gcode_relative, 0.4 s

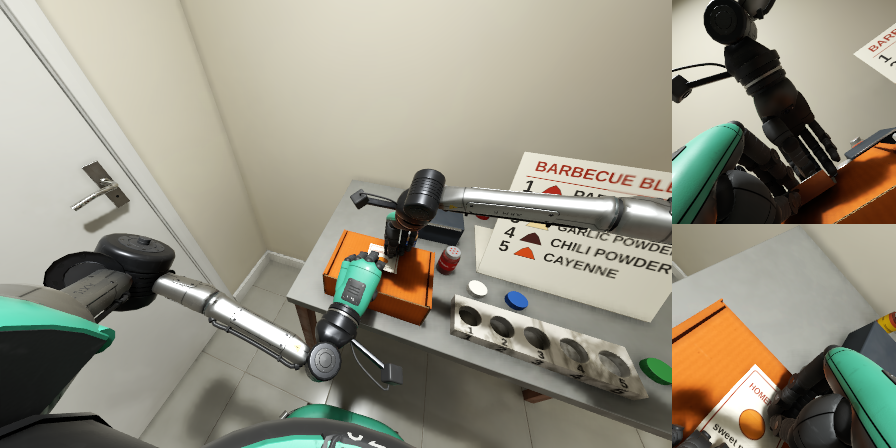R 466 -18 105, -23 0 -97, 97 10 -23, 0, tips 14 42 123, 21 51 126, 4 51 125, -13 51 122, -28 53 109. L 403 6 120, 81 -19 -55, -54 11 -83, 0, tips 16 -39 124, 21 -51 125, 5 -50 125, -12 -47 122, -28 -49 110. Base. Head 14 41. Camera 101 20 532, 70 18 -69, 24 -97 -1

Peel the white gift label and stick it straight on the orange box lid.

T1 G91 G1 X0.2 Y-0.9 Z-6.0
T2 G91 G1 X4.5 Y-1.7 Z7.2
T2 M100 (thumb) -1.3 8.6 2.6
T2 M100 (index) 0.9 -5.7 2.1
T2 M100 (middle) -0.2 -4.7 2.2
